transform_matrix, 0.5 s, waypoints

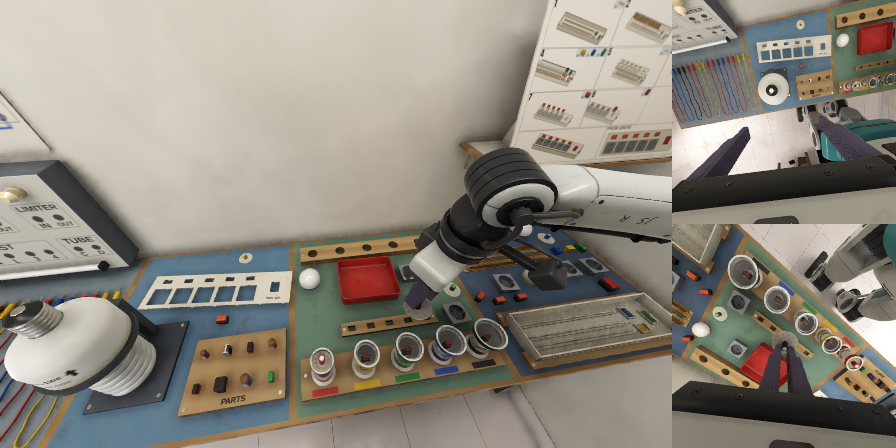R 352 -176 163, 11 7 -99, -54 84 0, 11. L 268 350 449, 0 0 -100, 0 -100 0, 128. Base. Head -6 43. Camera 152 -8 547, 73 -7 -68, -10 -99 0
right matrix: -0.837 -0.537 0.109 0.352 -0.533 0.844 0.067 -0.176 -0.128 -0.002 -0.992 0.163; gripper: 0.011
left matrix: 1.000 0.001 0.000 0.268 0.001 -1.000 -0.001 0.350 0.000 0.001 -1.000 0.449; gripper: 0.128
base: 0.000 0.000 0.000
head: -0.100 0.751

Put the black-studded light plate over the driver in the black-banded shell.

right matrix: -0.844 -0.537 0.009 0.315 -0.537 0.844 0.003 -0.307 -0.009 -0.002 -1.000 0.151; gripper: 0.000
left matrix: 1.000 0.001 0.001 0.268 0.001 -1.000 0.000 0.350 0.001 0.000 -1.000 0.450
